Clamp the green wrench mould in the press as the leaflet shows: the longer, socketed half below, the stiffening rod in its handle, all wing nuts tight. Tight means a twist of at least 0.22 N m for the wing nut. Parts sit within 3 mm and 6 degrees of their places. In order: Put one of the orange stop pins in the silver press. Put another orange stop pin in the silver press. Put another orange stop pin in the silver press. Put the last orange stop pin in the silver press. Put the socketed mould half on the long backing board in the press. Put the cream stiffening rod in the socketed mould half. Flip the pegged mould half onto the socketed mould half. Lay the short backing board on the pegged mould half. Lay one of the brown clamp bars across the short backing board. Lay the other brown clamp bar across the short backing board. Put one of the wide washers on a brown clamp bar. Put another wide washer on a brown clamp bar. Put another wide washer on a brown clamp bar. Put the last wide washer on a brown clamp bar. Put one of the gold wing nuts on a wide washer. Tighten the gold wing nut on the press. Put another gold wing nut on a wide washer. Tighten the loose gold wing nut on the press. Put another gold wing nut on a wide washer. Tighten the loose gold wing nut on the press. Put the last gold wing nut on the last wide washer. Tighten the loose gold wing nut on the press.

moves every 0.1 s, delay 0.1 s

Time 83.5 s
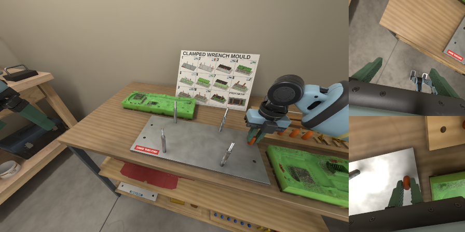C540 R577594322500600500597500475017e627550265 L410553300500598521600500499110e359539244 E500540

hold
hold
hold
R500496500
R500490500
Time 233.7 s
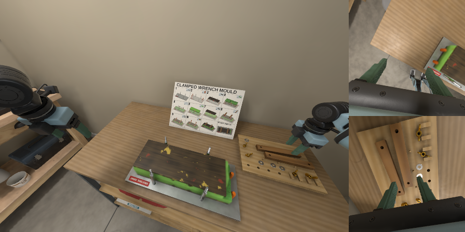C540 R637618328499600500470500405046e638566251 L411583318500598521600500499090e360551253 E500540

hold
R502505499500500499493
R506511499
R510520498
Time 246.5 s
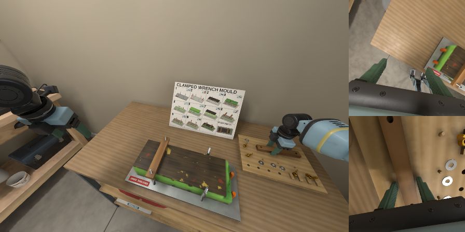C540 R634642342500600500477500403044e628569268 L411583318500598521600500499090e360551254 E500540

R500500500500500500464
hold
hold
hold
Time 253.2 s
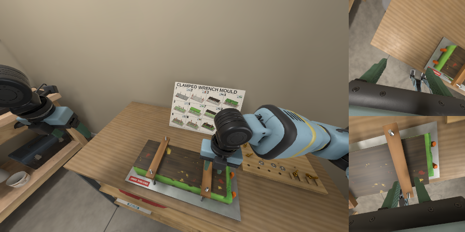C540 R536605300500600500596500471034e610561288 L411583318500598521600500499090e360551253 E500540

R552494517
R557498519e537491464
R558500519e532491464
R558500519e527493465
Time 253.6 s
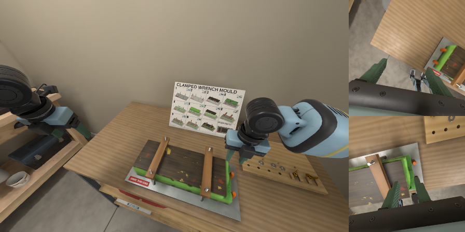C540 R559603307499600500596501471034e625557274 L411583318500598521600500499090e359551253 E500540

R557500519
R558501520
R557506519500499499500
R555513518
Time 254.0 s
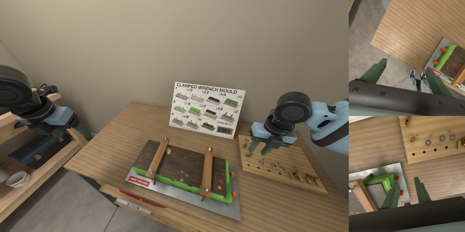C540 R585603316499600500596501471034e636555260 L411583318500598521600500499090e359551253 E500540

R549526516
R539540513
R530547510
R523547508e499509500
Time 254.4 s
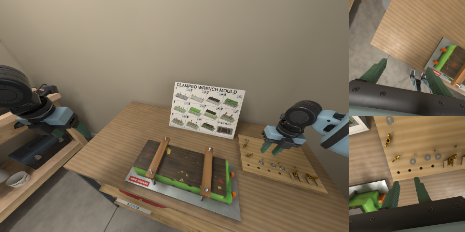C540 R605616322500600500596500472034e639557253 L411583318500598521600500499090e359551253 E500540

R515539505
R508525503
R504513502
R501505501
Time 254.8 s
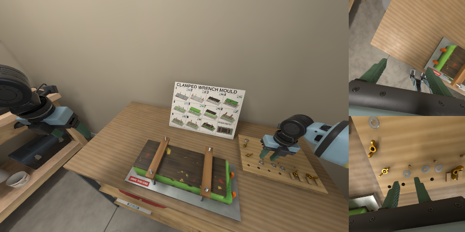C540 R611631324500600500596500472034e638561253 L411583318500598521600500499090e360551253 E500540

R500502500
hold
R500500500
R500503500
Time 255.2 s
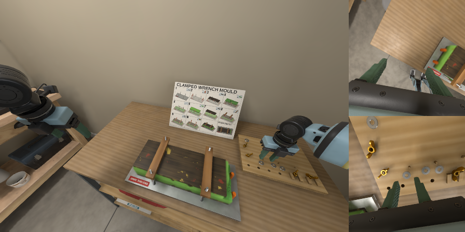C540 R611631324500600500596500472034e638561253 L411583318500598521600500499090e360551253 E500540

R500509501
R500516501
R500521500
R500521500
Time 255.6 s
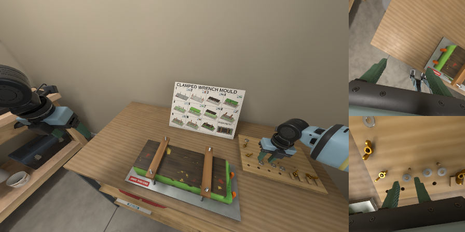C540 R611637324500600500596500472034e637563254 L411583318500598521600500499090e360551253 E500540

R500517500
R500511500
hold
hold
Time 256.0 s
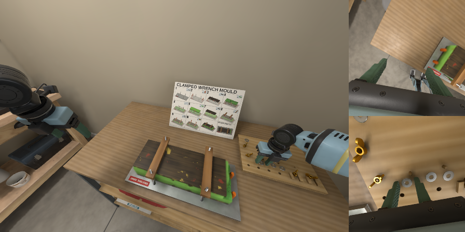C540 R611642325500600500596500472034e637565255 L411583318500598521600500499090e360551254 E500540

R500503500499500500466
hold
hold
hold
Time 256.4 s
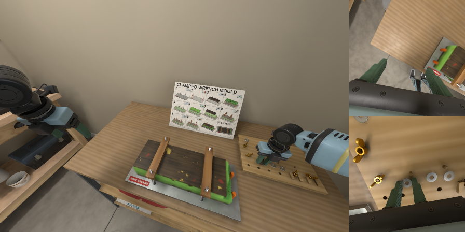C540 R611642325500600500596500472023e637565255 L411583318500598521600500499090e360551254 E500540

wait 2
R501496499
R500489500
R493480502
R482476502
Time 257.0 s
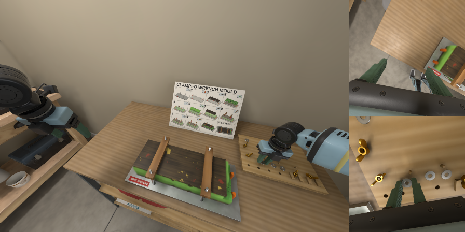C540 R611639324500600500596500472023e637565255 L411583318500598521600500499090e359551253 E500540

R466479504e494495513
R452483507
R444484508
R442484508
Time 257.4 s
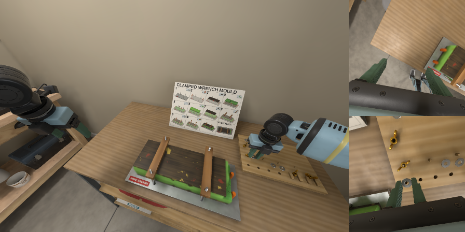C540 R594630327500600500596500472023e634563261 L411583318500598521600500499090e360551254 E500540

R441483508
R440483508e473500534
R440483508e470498534
R441483508e466498533
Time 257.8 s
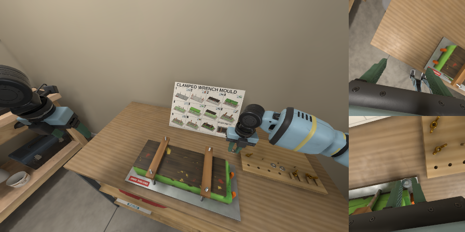C540 R568623330500600500596500472023e624565275 L411583318500598521600500499090e360551253 E500540

R441483508e463498532
R441483508e459497531
R441484508e456497528
R441483508501500501500e453494526
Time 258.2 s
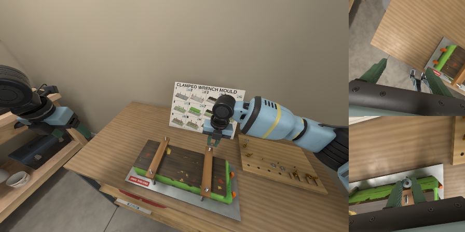C540 R542615334500600499596500472023e607564289 L411583318500598521600500499090e360551253 E500540

R440484508
R441484508501500500500
R441483508
R441483508
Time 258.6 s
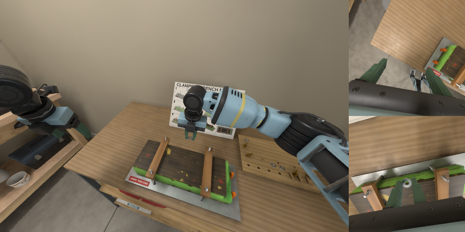C540 R515608338500600500596500472023e585561300 L411583318500598521600500499090e360551253 E500540

R446484507e447486508
R453486506
R467490505
R480495503
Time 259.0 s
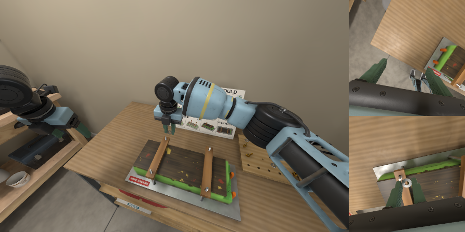C540 R493601340500600499596500472023e562556303 L411583318500598521600500499090e360551254 E500540

R491498502
R498499501
hold
hold
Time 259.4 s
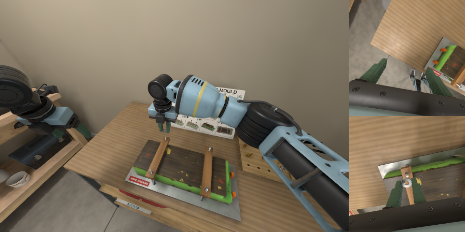C540 R489600341500600500596500472023e556555303 L411583318500598521600500499090e360551253 E500540

hold
hold
hold
R501501500
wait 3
R500506500
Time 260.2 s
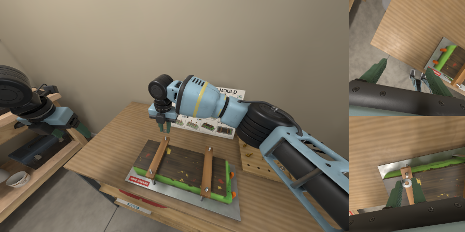C540 R490601341500600500596500472023e556555303 L411583318500598521600500499090e360551253 E500540

R500513500
R500519499
R500521499
R500518500
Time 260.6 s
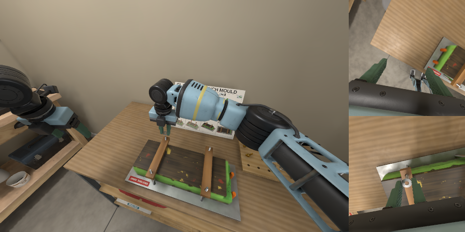C540 R490607341500600500596500472023e556559303 L411583318500598521600500499090e360551253 E500540

R500511501
R500506500
R500506500
R500504500
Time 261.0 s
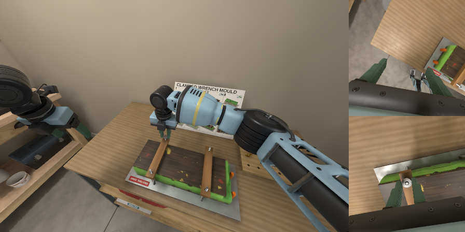C540 R490611341500600500596500472023e556561303 L411583318500598521600500499090e360551254 E500540

hold
hold
hold
hold
R500504500
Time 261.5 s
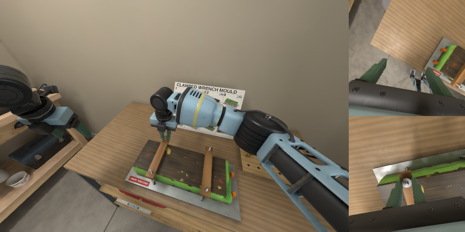C540 R490612341500600500596500472023e556561303 L411583318500598521600500499090e360551253 E500540

R500508500
R500510500
R500508500500500500512
R500505500
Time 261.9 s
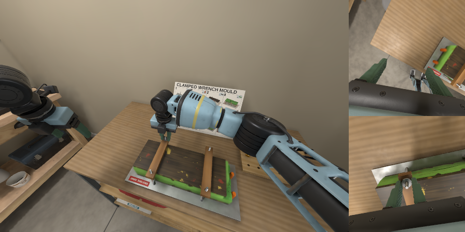C540 R490615341500600500596500471023e556563302 L411583318500598521600500499090e360551253 E500540

hold
hold
hold
R500495500
R500487500e500490502
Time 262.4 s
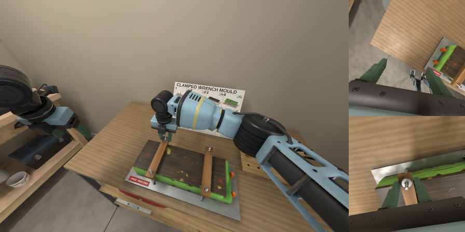C540 R490616341500600500596500471034e556563302 L411583318500598521600500499090e360551254 E500540

R500475500e500483503
R502469499
R512474498
R524483496
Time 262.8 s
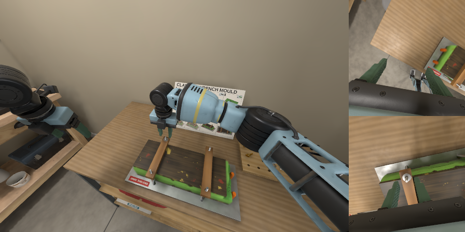C540 R490606341500600500596500472035e557558303 L411583318500598521600500499090e360551253 E500540

R540490494
R552493492
R559496491e557500492
R561498490e557499487
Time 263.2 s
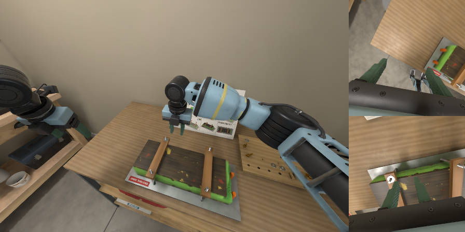C540 R506600338499600500596501472035e574557302 L411583318500598521600500499090e360551253 E500540

R562499490
R562500490
R562502489
R562501490
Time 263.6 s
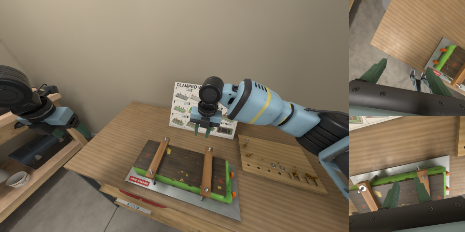C540 R533600334499600501596501472035e599557295 L411583318500598521600500499090e360551253 E500540

R562500490e545496469
R561500490499500499500
R561500490
R562500490
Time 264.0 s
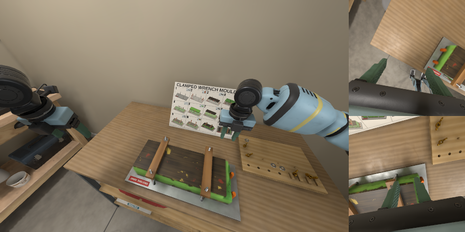C540 R560600329500600500596500472035e619557281 L411583318500598521600500499090e359551253 E500540

R562500490
R561501490
R561506491
R560512491e520495464
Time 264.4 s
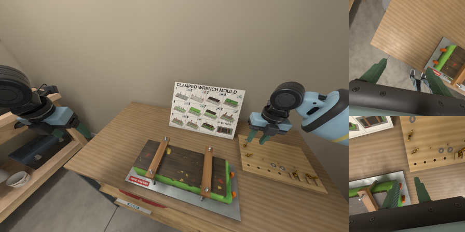C540 R588600325500600500596500472035e633556264 L411583318500598521600500499090e359551253 E500540

R557520491e516496467
R554528492
R548537492
R542542492
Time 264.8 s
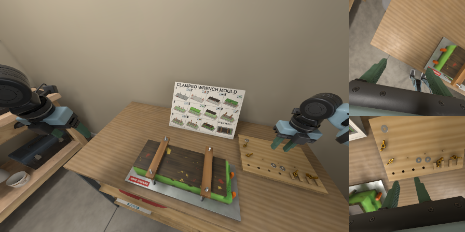C540 R616611320500600500596500472035e641555246 L411583318500598521600500499090e360551253 E500540

R536542494500500500500
R529539495
R520530497
R511517498
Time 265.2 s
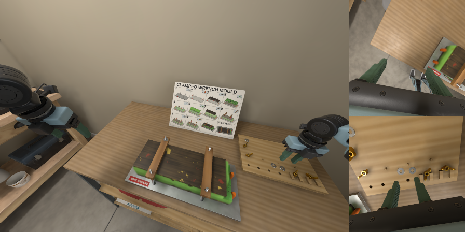C540 R631628317500600499596500472035e642558243 L411583318500598521600500499090e359551253 E500540

R505507499
hold
R500500500
hold
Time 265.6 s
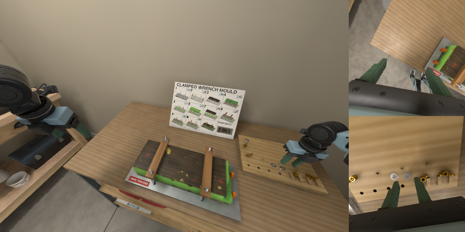C540 R633631317500600500596500472035e642558243 L411583318500598521600500499090e360551253 E500540

R499501500500499500500
R500502500500495500500
R500504500500488500500
R500507500500479500500
R500510500500471500500
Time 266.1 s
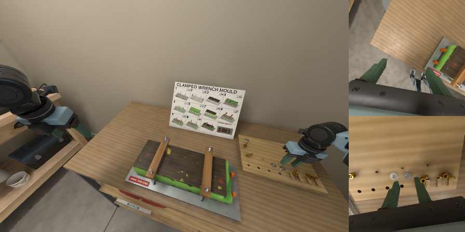C540 R633632317500600500598500480035e642559243 L411583318500598521600500499090e360551253 E500540

R500511500500468500500
R500511500500468500500
R501511500500471500500
R501511500500476500500e499500503
